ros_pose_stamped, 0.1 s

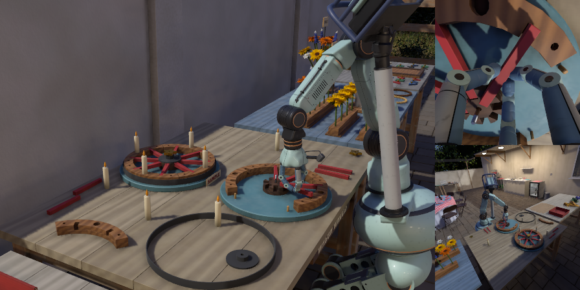R 196 284 69, -9 -5 -99, 37 93 -8, 11, tips 0 -19 147, 8 6 145, -9 7 144. Base. Camera -268 1702 753, 45 -83 -34, -88 -48 1
pose: {position: {x: 0.1964, y: 0.2840, z: 0.0686}, orientation: {x: -0.188, y: -0.981, z: 0.035, w: 0.040}}
gripper: {position: 0.0107}
thumb: {thumb_x: 0.0000, thumb_y: -0.0185, thumb_z: 0.1473}
index: {index_x: 0.0084, index_y: 0.0063, index_z: 0.1446}
middle: {middle_x: -0.0088, middle_y: 0.0067, middle_z: 0.1442}
base: {forward: 0.0000, left: 0.0000, turn_left: 0.000}

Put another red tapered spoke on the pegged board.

pose: {position: {x: 0.1981, y: 0.2850, z: 0.0656}, orientation: {x: -0.188, y: -0.981, z: 0.035, w: 0.040}}
gripper: {position: 0.0000}
thumb: {thumb_x: 0.0000, thumb_y: -0.0062, thumb_z: 0.1420}
index: {index_x: 0.0098, index_y: -0.0014, index_z: 0.1433}
middle: {middle_x: -0.0108, middle_y: 0.0000, middle_z: 0.1433}
base: {forward: -0.0002, left: 0.0002, turn_left: 0.000}
